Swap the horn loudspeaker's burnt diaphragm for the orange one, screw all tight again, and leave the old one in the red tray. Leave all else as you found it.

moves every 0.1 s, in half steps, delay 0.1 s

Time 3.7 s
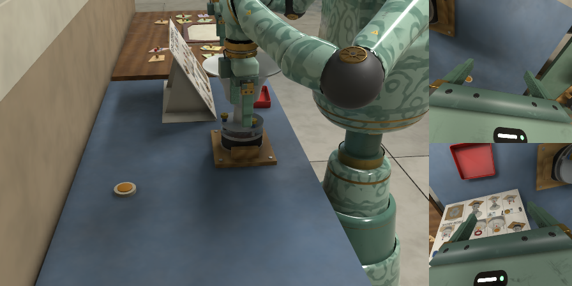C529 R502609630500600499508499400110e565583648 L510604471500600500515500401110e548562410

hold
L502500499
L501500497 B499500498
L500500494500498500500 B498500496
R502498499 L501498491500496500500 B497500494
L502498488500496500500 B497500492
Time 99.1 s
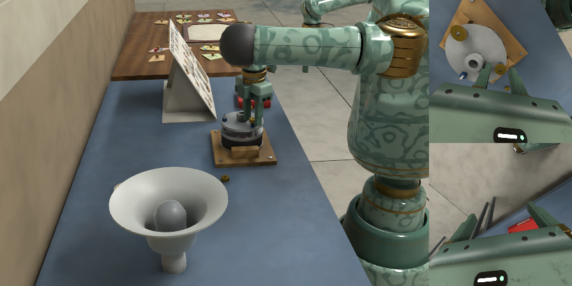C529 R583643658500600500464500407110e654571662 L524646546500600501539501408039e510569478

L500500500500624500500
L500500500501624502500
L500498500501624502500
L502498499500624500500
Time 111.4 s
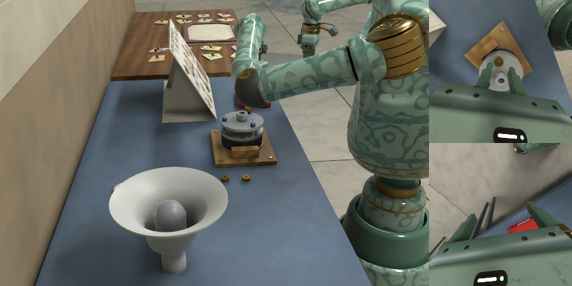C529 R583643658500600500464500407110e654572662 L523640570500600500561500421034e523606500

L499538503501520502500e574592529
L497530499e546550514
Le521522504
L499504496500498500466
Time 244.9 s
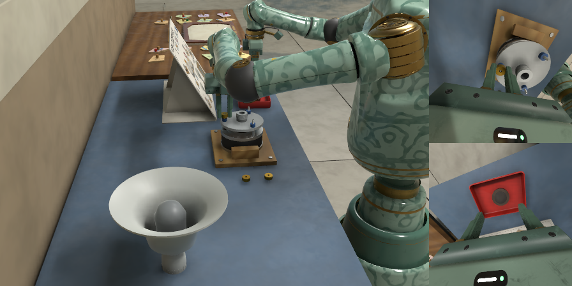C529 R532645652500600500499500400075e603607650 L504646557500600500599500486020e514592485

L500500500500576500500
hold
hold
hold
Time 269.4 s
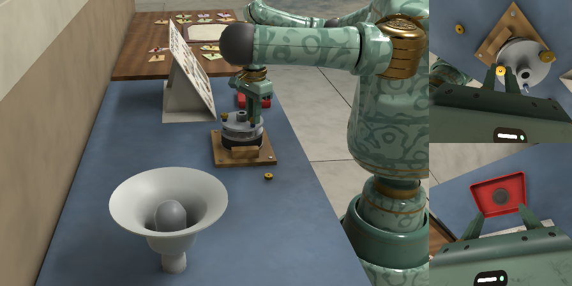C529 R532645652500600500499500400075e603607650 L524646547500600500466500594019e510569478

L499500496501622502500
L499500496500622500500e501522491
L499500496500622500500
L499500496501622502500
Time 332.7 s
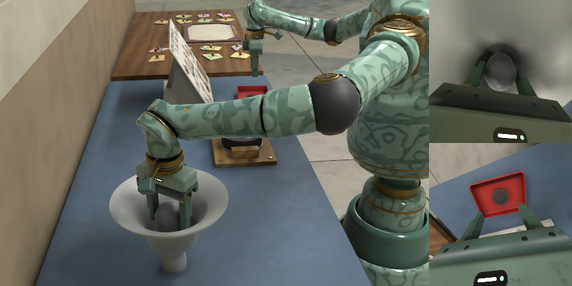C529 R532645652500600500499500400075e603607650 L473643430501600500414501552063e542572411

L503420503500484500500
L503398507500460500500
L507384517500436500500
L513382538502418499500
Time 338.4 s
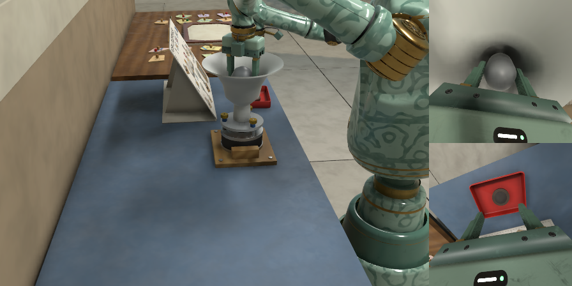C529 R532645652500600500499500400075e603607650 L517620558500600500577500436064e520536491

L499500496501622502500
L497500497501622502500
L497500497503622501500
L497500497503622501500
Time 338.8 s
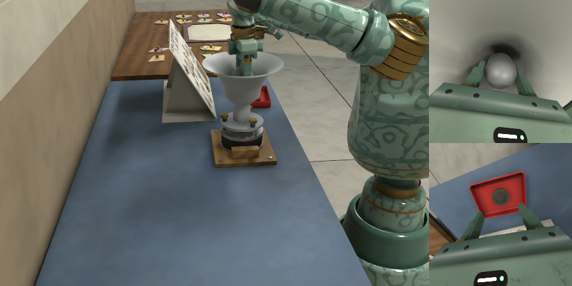C529 R532645652500600500499500400075e603607650 L517620558501600499497499400063e515546488

L496500500503622501500
L496498501503622501500
L496498501504620500500
L497498503504620500500
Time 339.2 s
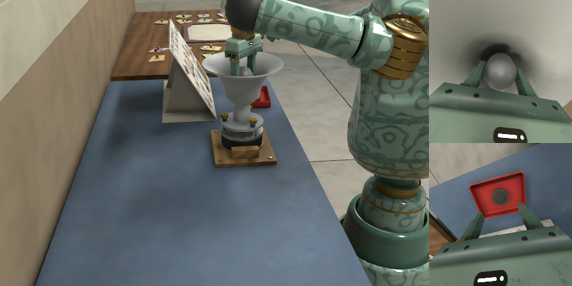C529 R532645652500600500499500400075e603607650 L517620558500600499420499439063e513555486

L499498503504622499500
L499498503502622499500
L501498504502622499500
L501498504502622499500
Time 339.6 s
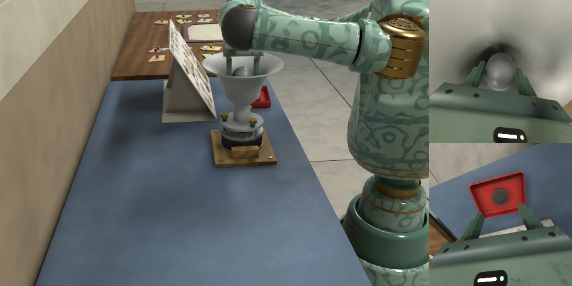C529 R532645652500600500499500400075e603607650 L517620558499600499403500523063e511564485

L503498503502622499500
L503498503500622500500
L505498502500622500500
L505498502500622500500
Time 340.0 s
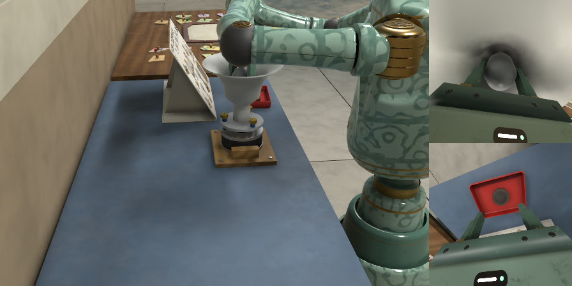C529 R532645652500600500499500400075e603607650 L516620558499600500457500590063e511573486

L507498501500622500500
L506498500500622500500e506548510
L506498500500624500500
L506498498500624500500
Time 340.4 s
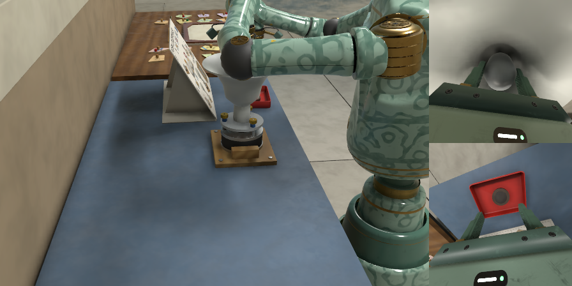C529 R532645652500600500499500400075e603607650 L516620559499600500543500590063e512582488

L506498498500622500500e507530506
L505498496500622500500e503516503
L505498496500622500500e501504502
L503498497500622500500e499498496
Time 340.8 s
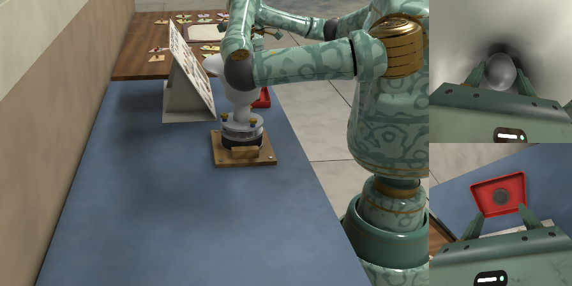C529 R532645652500600500499500400075e603607650 L517620559500600500597500523063e513586489

L503498497500622500500
L500498496500622500500
L500498496500614500500
L499498496500572500500
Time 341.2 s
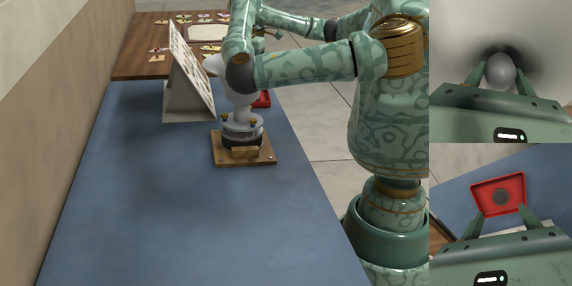C529 R532645652500600500499500400075e603607650 L517620559500600500579500439063e515590491

L499498496500528500500
hold
hold
L497500497500498500513
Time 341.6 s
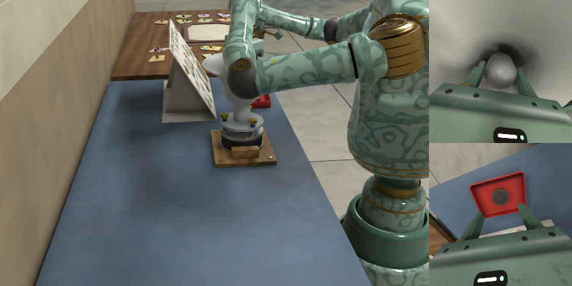C529 R532645652500600500499500400075e603607650 L517620559500600500564500423063e515591491

hold
L499500498500500500500
hold
L503498501500492500500
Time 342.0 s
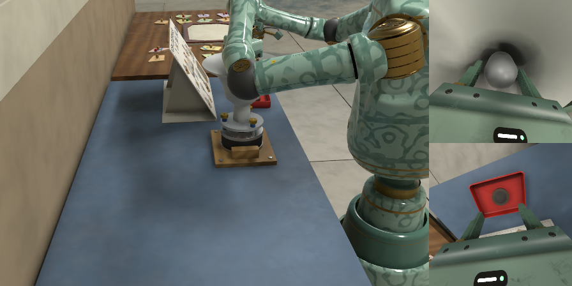C529 R532645652500600500499500400075e603607650 L517620559500600500564500423076e515591491

L502498499500450500500
L499498498500404500500
L501498497500380500500
L502498499500376500500
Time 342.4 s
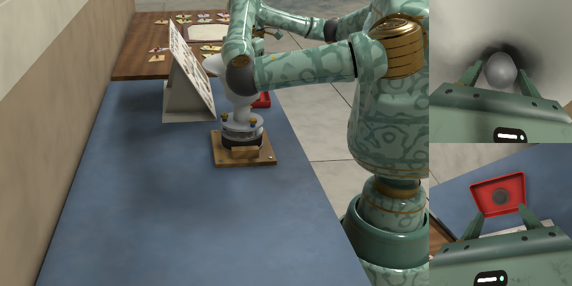C529 R532645652500600500499500400075e603607650 L517620559500600500591500460076e513585489

L502498499500376500500e492460490
L500498500500376500500
L500498500500376500500
L500498500500376500500
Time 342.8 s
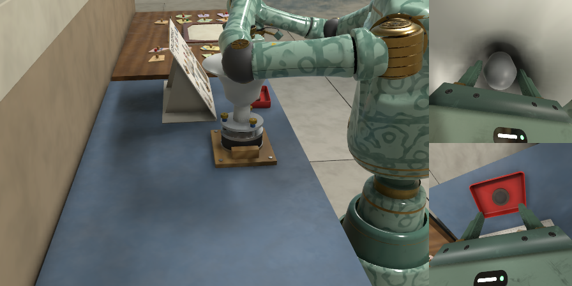C529 R532645652500600500499500400075e603607650 L517620559499600500589501546076e511576487

L502498499502376499500
L501498497502376499500
L501498497499376498500
L502498499499378498500e502462499
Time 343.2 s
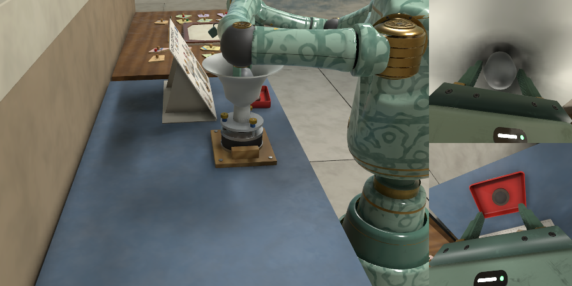C529 R532645652500600500499500400075e603607650 L517620559500600500519500598076e511567486

L503498501499378498500
L502498499500376500500
L502498499500376500500
L502498499499376498500
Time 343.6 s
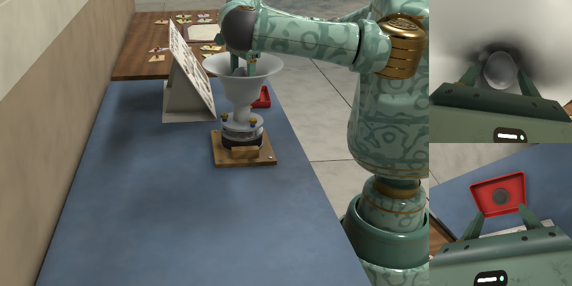C529 R532645652500600500499500400075e603607650 L517620558500600500435500576076e512558486

L500498500499376498500
L500498500499376498500
L502498499500376500500
L502498499500376500500
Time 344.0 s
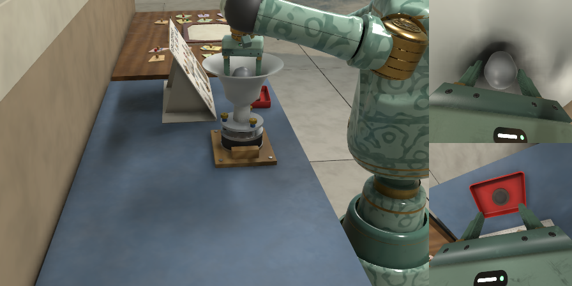C529 R532645652500600500499500400075e603607650 L517620558500600500400500497076e514549487

L502498499499378498500
L502498499499376498500
L502500499499376498500
L502500499499376498500
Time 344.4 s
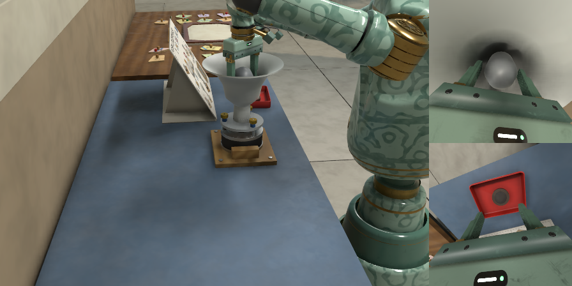C529 R532645652500600500499500400075e603607650 L517620558500600500440500420076e518540490

L500498500500376500500e518468512
L500498500500376500500e509484505
L502498499499378498500
L502500499499386498460
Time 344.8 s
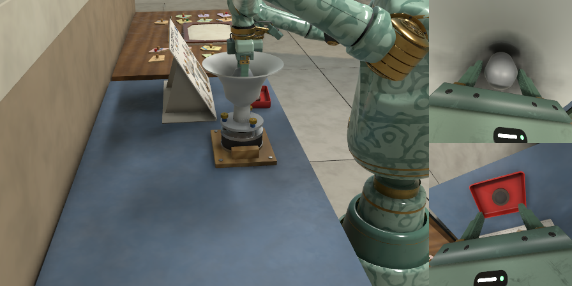C529 R532645652500600500499500400075e603607650 L517620558500600500526500403076e521534492

L500498500500426500460
L502498499500470500460
L502498499500496500490
L502498499500510500490
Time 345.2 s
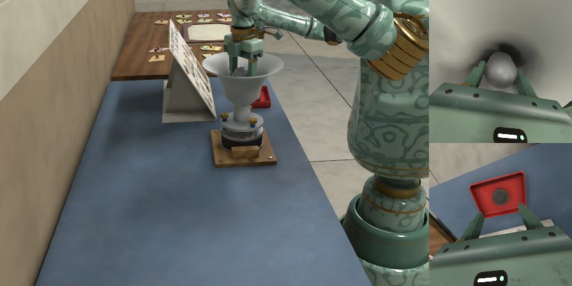C529 R532645652500600500499500400075e603607650 L516620558500600500565500424063e524531494

L502498499500552500490
L502498499501596502500
L502498499501618502500
L502498499503622501500
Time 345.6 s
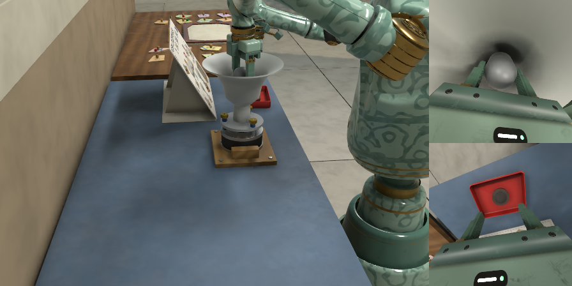C529 R532645652500600500499500400075e603607650 L517620558500600500523500403063e520537491

L500498500502622499500
L501498502502622499500
L501498502503622501500
L501498502503622501500
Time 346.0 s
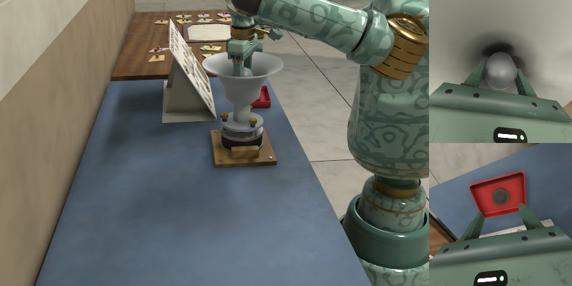C529 R532645652500600500499500400075e603607650 L517620558500600499438499421063e515547488

L501498502503620501500
L503498501502620499500
L503498501502622499500
L503498503502622499500
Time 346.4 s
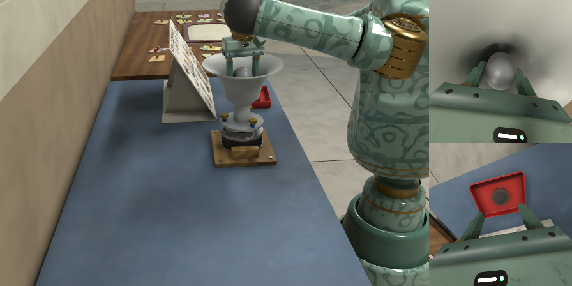C529 R532645652500600500499500400075e603607650 L517620558500600499400500499063e512557486

L503498503502622499500
L503498503502622499500
L503498503500622500500
L503498503501622502500
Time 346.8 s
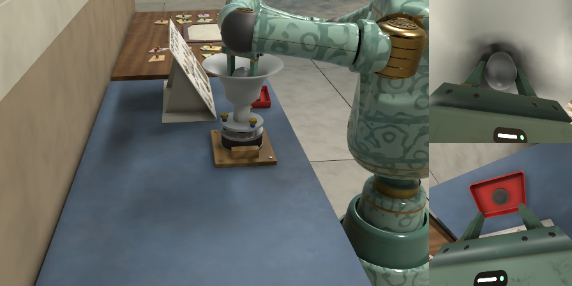C529 R532645652500600500499500400075e603607650 L517620558500600499437501577063e511566486

L505498502503622501500
L505498502502622499500
L505498502502622499500
L505498502502622499500
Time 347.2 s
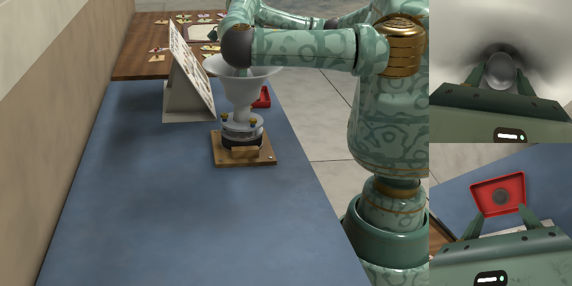C529 R532645652500600500499500400075e603607650 L517620559500600499521501598063e511574487

L504498500502622499500e505548507
L504498500502622499500
L504498500502624499500
L504498500502622499500
